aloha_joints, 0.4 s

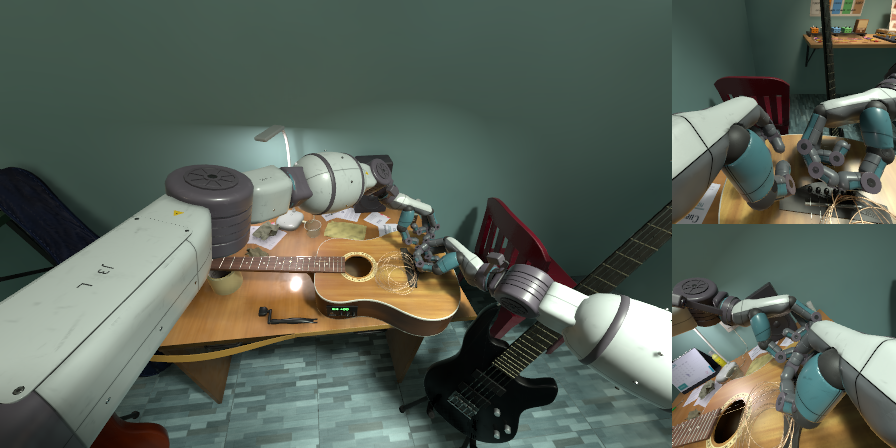R joints 28 67 -22 119 38 -16 98, 665 -272 121, 32 83 -45, 93 -37 -3, 0, tips 24 49 133, 28 65 135, 9 55 88. L joints 111 -3 -105 50 -38 54 147, 730 -317 110, -49 -13 -86, -26 97 0, 5, tips 24 -40 133, 27 -76 135, 8 -54 93. Torso joints 424. Base. Head -6 40. Camera 225 -8 636, 76 -8 -64, -10 -99 0
[1.946, -0.055, -1.837, 0.879, -0.670, 0.943, 2.567, 0.04, 0.024, -0.040, 0.133, 0.027, -0.076, 0.135, 0.008, -0.054, 0.093, 0.496, 1.177, -0.390, 2.070, 0.661, -0.286, 1.706, 0.00, 0.024, 0.049, 0.133, 0.028, 0.065, 0.135, 0.009, 0.055, 0.088, 0.424, 0.000, 0.000, 0.000, -0.100, 0.700]

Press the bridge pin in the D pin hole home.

[1.945, -0.055, -1.837, 0.879, -0.670, 0.943, 2.567, 0.04, 0.024, -0.041, 0.133, 0.027, -0.076, 0.135, 0.008, -0.054, 0.093, 0.500, 1.183, -0.391, 2.070, 0.667, -0.284, 1.705, 0.00, 0.025, 0.055, 0.130, 0.029, 0.059, 0.132, 0.009, 0.055, 0.087, 0.424, 0.000, 0.000, 0.000, -0.101, 0.700]
